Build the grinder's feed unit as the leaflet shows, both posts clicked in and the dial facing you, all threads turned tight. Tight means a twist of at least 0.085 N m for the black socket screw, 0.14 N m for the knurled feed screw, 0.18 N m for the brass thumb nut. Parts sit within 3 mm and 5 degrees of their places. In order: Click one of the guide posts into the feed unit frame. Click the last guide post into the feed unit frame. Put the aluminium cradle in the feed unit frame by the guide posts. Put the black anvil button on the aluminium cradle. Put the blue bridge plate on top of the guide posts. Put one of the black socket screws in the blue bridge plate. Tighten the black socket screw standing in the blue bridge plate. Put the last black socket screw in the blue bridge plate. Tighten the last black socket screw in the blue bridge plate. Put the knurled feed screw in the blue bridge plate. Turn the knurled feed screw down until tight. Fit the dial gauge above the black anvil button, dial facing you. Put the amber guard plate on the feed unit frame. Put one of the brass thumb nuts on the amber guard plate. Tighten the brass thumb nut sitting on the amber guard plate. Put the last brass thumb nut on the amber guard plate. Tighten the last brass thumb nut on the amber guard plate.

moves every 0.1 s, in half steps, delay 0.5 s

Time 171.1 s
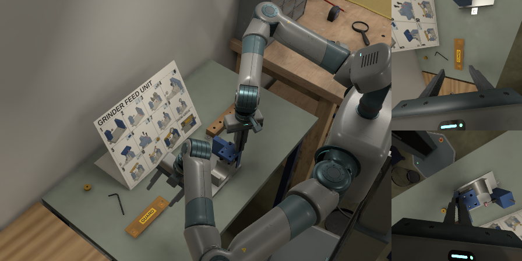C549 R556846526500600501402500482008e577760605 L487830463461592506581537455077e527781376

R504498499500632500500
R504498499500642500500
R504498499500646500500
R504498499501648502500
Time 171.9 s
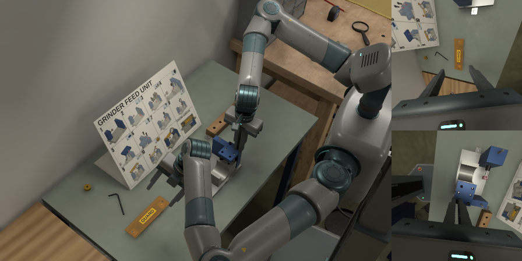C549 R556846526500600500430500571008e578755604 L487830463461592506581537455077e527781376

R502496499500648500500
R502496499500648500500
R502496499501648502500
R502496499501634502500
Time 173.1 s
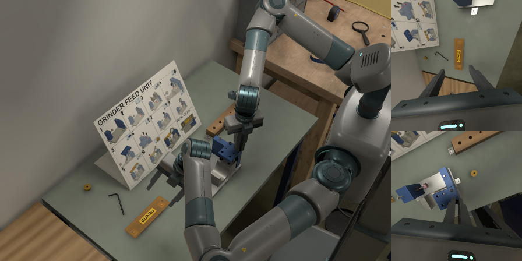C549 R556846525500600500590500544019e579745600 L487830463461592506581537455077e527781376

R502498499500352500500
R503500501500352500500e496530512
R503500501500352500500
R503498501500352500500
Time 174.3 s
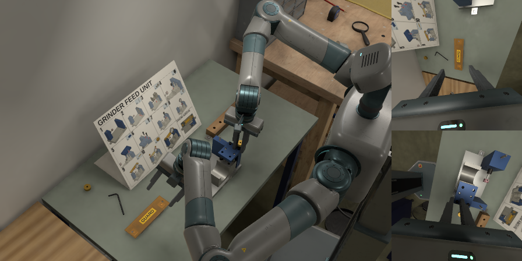C549 R556846525500600500409500540019e577758605 L487830463461592506581537455077e527781377

R503498501502352499500
R503498501502350499500
R503498501500350500500
R503500501500350500500e499516503
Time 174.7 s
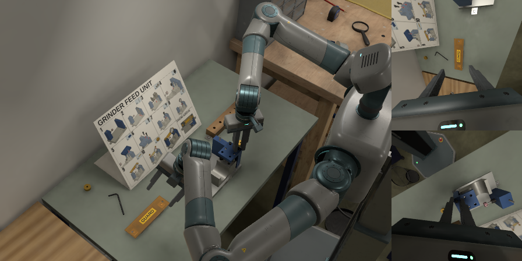C549 R556846526500600500407500462019e577762606 L487830463461592506581537455077e527781377

R503498501500352500500
R503498501500352500500
R504498499500352500500
R504500501500358500500
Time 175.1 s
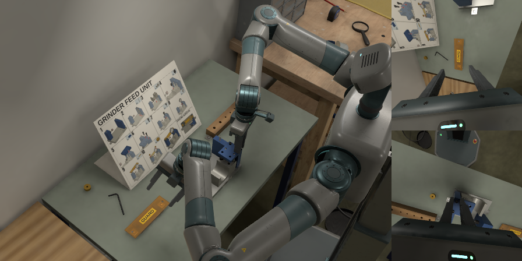C549 R556846526500600500462500407019e577765607 L487830463461592506581537455077e527781377

R503500501500396500500
R503498501500438500500
hold
hold
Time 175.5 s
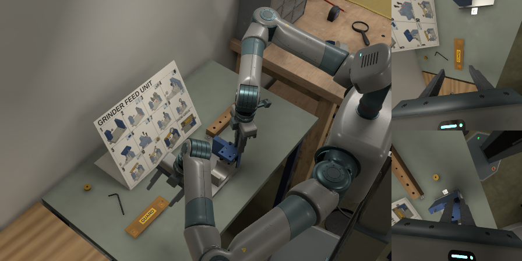C549 R556846525500600500549500413019e576768607 L487830463461592506581537455077e527781377

hold
hold
R503498501501546502481e499492498
R503498501501590502500
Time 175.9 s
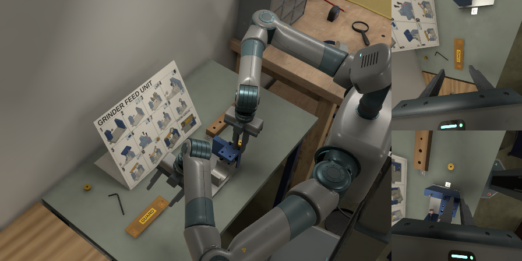C549 R556846526500600500586500450019e576770607 L487830463461592506581537455077e527781377

R504498501500628500500e501482497
R504498501500642500500
R504498501500646500500
R504498501500648500500
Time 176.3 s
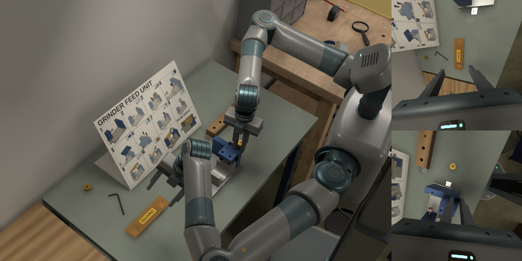C549 R556846525500600500588500453019e576770607 L487830463461592506581537455077e527781377

R504498501500648500500e501482496
R504498499500644500500
R506498498500620500500
R506498498500590500500
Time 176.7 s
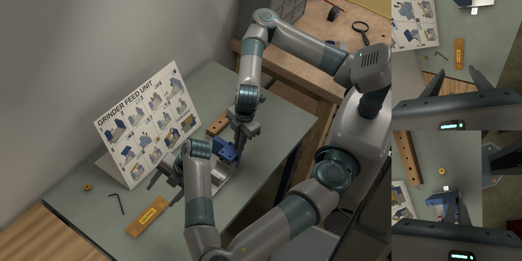C549 R556846526500600500542500409008e576767607 L487830463461592506581537455077e527781377

R506498498500566500500
R506498498498554501500
R504498499498550501500
R504498499498550501500
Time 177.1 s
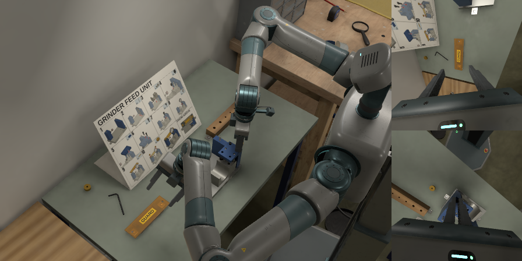C549 R556846526500600500466500406008e576764607 L487830463461592506581537455077e527781377

R504498499498550501500
R504498499500550500500e501488497
R504498499500548500500
R504498499500548500500
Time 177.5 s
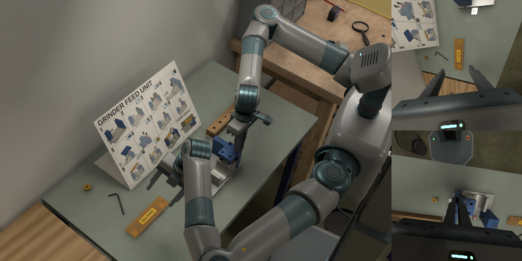C549 R556846526500600501435500424008e577764606 L487830463461592506581537455077e527781376

R503498497500548500500
R503498497498554501500
R503498497498578501500
R503498497498608501500
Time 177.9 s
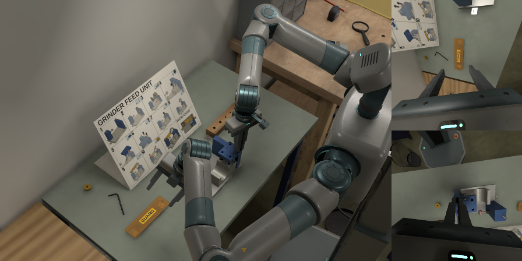C549 R556846526500600500417500444008e577763606 L487830463461592506581537455077e527781376

R503498497498630501500
R503498501500496500500e500502500
R503498501e498510501
R503498501e499510503
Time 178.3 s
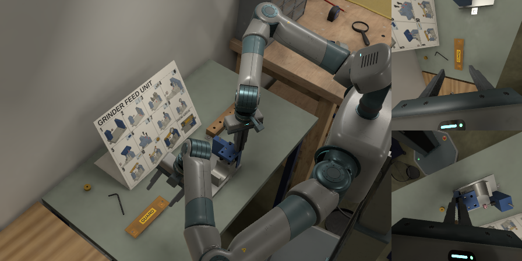C549 R556846526500600501404500472008e577761606 L487830463461592506581537455077e527781377

hold
hold
R503498501500510500500
R503498501500530500500
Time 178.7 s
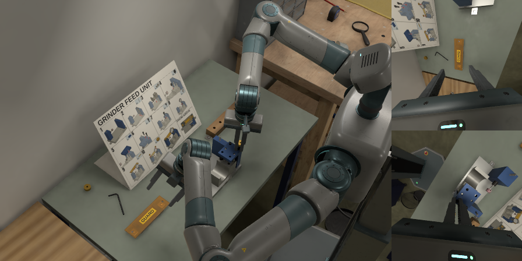C549 R556846526500600500402500517008e577760606 L487830463461592506581537455077e527781377

R503498501498544501500
R503498501501550502500
R503498501501552502500
R503498501501552502500
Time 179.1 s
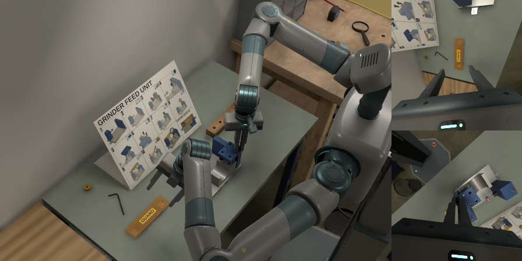C549 R556846526500600500400500491008e577760606 L487830463461592506581537455077e527781377

R503498501500554500500
R503498501500554500500
R503498501500554500500
R502498499500550500500e501488496
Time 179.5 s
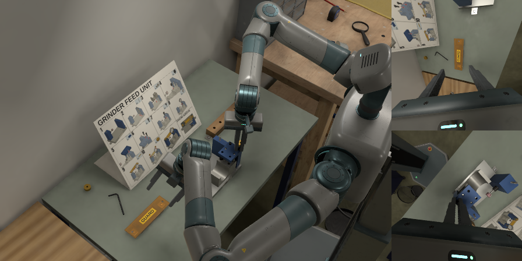C549 R556846526500600500400500509008e577760606 L487830463461592506581537455077e527781377

R502498499500536500500
hold
hold
R503498501499504503500
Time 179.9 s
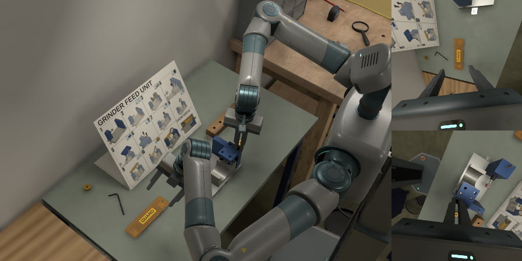C549 R556846526500600500408500539008e577759605 L487830463461592506581537455077e527781377

hold
hold
hold
R503498501500516500500
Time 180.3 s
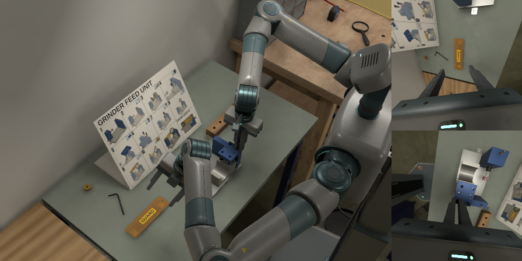C549 R556846526501600500417501555009e577757605 L487830463461592506581537455077e527781377

R503498501500532500500
R503498501500546500500
R503498501500550500500
R502498499500552500500
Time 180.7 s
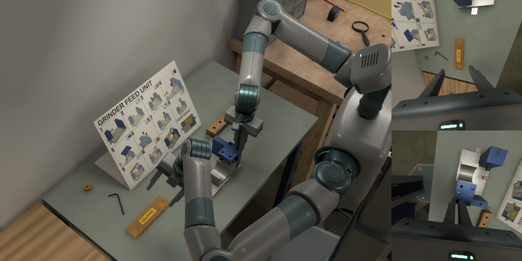C549 R556846526500600500417500556009e578757605 L487830463461592506581537455077e527781377

R502498499501552502500
R503498501501552502500
R503498501501548502500
R503498501500536500500
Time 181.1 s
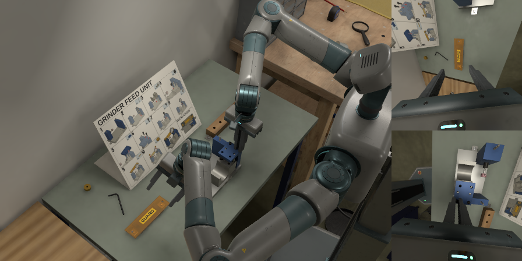C549 R556846526500600500427500569009e578757605 L487830463461592506581537455077e527781377

hold
hold
hold
hold
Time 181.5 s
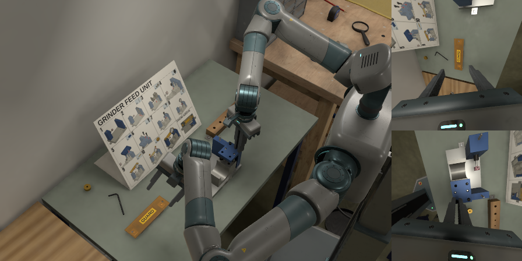C549 R556846526500600500449500586008e578755605 L487830463461592506581537455077e527781377

R503498501500500500511
hold
hold
hold
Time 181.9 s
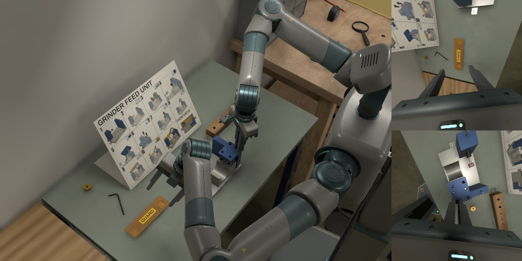C549 R556846526500600500459500591008e578755604 L487830463461592506581537455077e527781377

R503496501
R504478505501500502500
R504462518501498504504
R504456549502492512500e539464540
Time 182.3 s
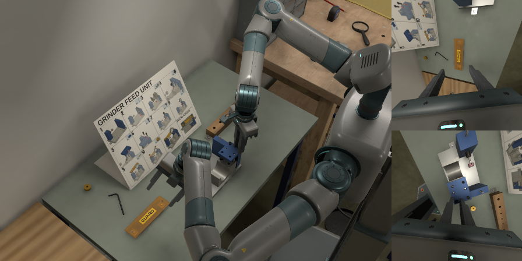C549 R556846526500600500460500592019e578755604 L487830463461592506581537455077e527781377

R505464583503486520504
R507482616505480528500
R509496634506476530503
R509504640507474527500
R510508642508474523504e611518610
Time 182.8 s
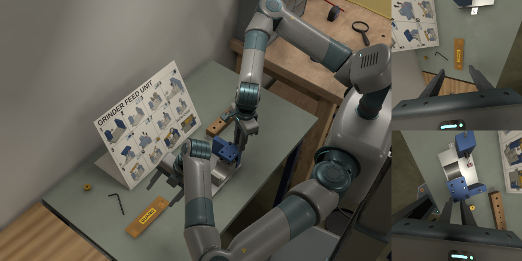C549 R556842528498600500459499591023e580752606 L487830463461592506581537455077e527781377

R514510641510476516500e615520605
R516510642509476508504e622520598
R521512643508476497500e620524586
R522512642504476488504e617526577
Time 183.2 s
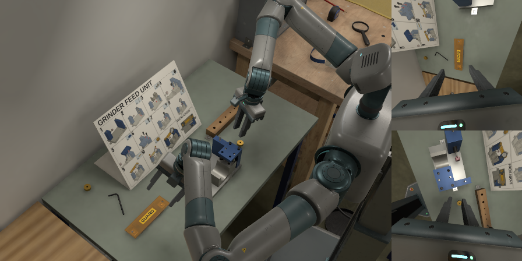C549 R556840544485599502450491586030e590750618 L487830463461592506581537455077e527781377

R524514642501474478500e603524560
R524514642501474472503
R524516635501476470500
R524520623499478471500
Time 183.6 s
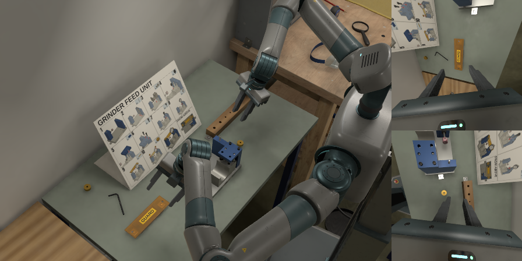C549 R558842569477597503439483577038e613753639 L487830463461592506581537455077e528781376

R520528592499482477500
R515536563499488485500
R509536533
R505528515
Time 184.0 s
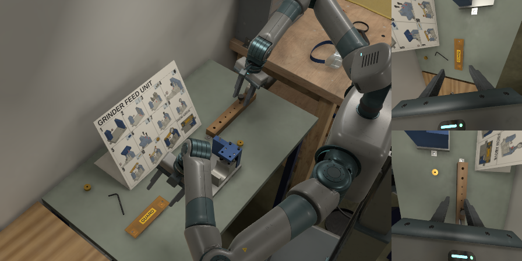C549 R561844588487599501429490569045e625756646 L487830463461592506581537455077e528781376

hold
R503506501502500499500
hold
hold
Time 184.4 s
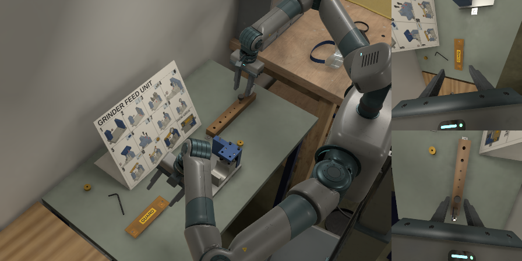C549 R564849603499600499422500562045e632761650 L487830463461592506581537455077e528781376

hold
R502514499
R499528498500500500493
R501536497e487516498
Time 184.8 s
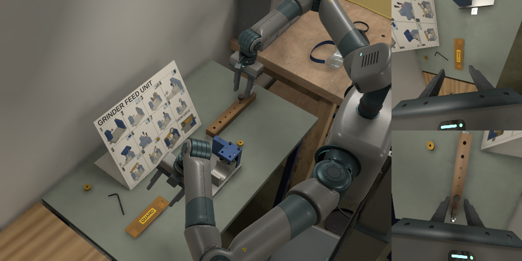C549 R564851604500600500421500562045e632763651 L487830463461592506581537455077e528781376

R499536498498500501493e486514496
R501528497e491512499
R502520499
hold
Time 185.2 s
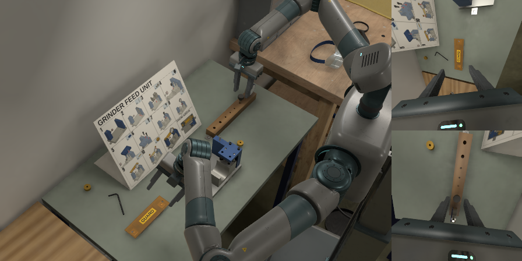C549 R564852604500600500422500562045e632763651 L487830463461592506581537455077e528781376

hold
hold
R502500499500498500464
hold
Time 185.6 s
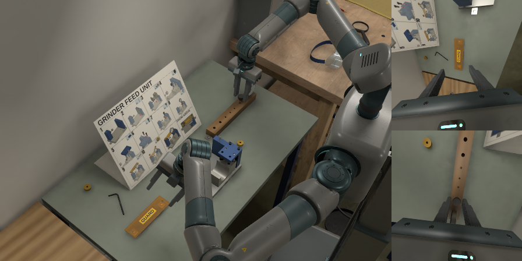C549 R564858604500600500422500562036e630766651 L487830463461592506581537455077e527781376

hold
R502498499500500500500
hold
hold
